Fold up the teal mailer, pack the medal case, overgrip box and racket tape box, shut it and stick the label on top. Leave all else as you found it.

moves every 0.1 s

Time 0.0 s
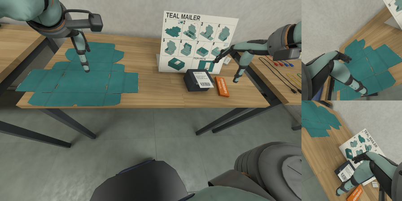C557 R569552317500600500468500595081t513490603i518589604m503590605e626516239 L456552317500600500532500405080t513510603i518411604m503410605e398522260 E480541

R499498499 L499499499
B502502499
L500498498 B506508496
B512517491
R496498499 B518525487
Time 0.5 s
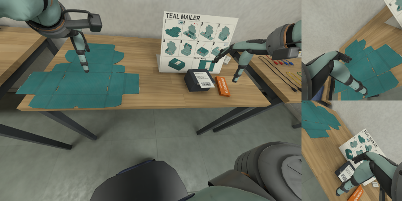C557 R568553317499600500468500595081t513490603i518589604m503590605e625516241 L455552318500600500532500405080t513510603i518411604m503410605e398522259 E480541

B524532484
B529538481
B533543478
B536548475
B538551473
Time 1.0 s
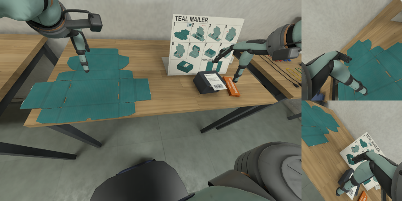C557 R568552317500600500468500595081t513490603i518589604m503590605e628516240 L456552318500600500532500405080t513510603i518411604m503410605e400522257 E480541

B540553473
B541553473
B540552473
B539551473
B536547475
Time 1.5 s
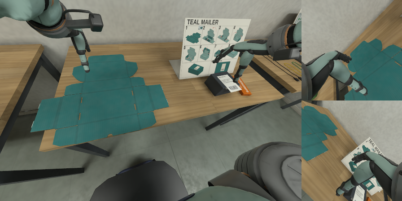C557 R569552317500600500468500595081t513490603i518589604m503590605e629516239 L456552317500600500532500405080t513510603i518411604m503410605e401522257 E480541

B532542478
B527537481
B523531484
B517523489
B511515493
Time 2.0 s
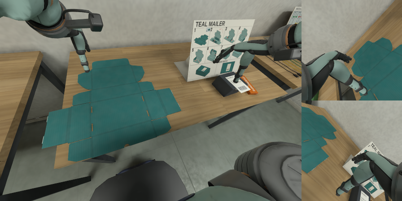C557 R569552317500600500468500595081t513490603i518589604m503590605e628516238 L456552317501600500532500405080t513510603i518411604m503410605e400522259 E480541

B505507496
hold
hold
hold
hold
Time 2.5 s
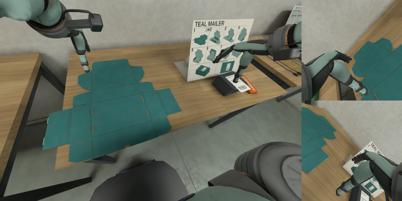C557 R569552317500600500468500595081t513490603i518589604m503590605e625516239 L456552317500600500532500405080t513510603i518411604m503410605e398522260 E480541

hold
hold
hold
E501500
E514507
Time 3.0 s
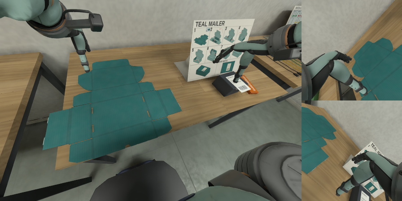C557 R569552317500600500469500595081t513490603i518589604m503590605e625516239 L456552318500600500532500405080t513510603i518411604m503410605e398522260 E481541

E539520
E564533
E574538
E560532
hold
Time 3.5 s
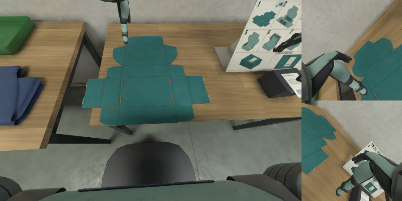C568 R592549295500600500498500600081t513490603i518589604m503590605e623513204 L485549329500600500503500400080t513510603i518411604m503410605e412519291 E498551

hold
hold
hold
hold
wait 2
R499496499e499494501 L499496498e500496499
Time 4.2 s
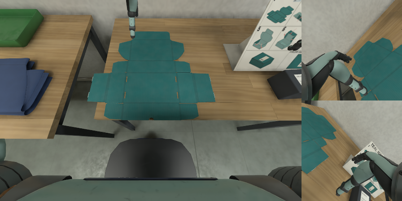C569 R594549293500600500501500600081t513490603i518589604m503590605e623512201 L488549330500600500500500400080t513510603i518411604m503410605e414518293 E500552

R499490498e495481498 L499490498e500484494
R499482497501500500500e494469496 L499482497501500500500e500473489
R499476496e495463497 L499475496e500467487
R499472496e496462499 L498472497e501466487
R499475498e498466502 L498475499e502471489
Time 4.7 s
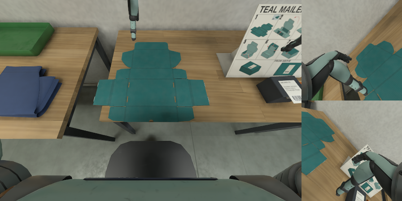C565 R594549298500600501501499600081t513490603i518589604m503590605e619508205 L487549335500600501500501400080t513510603i518411604m503410605e414515294 E500552

R499477500e500470503 L499477500e502474491
R500479501e502474503 L499479500e502477492
R499481500e503476503 L499481500e502479493
R499479499e502476502 L499480499e502478493
R499479498e502477503 L499480499e502479493
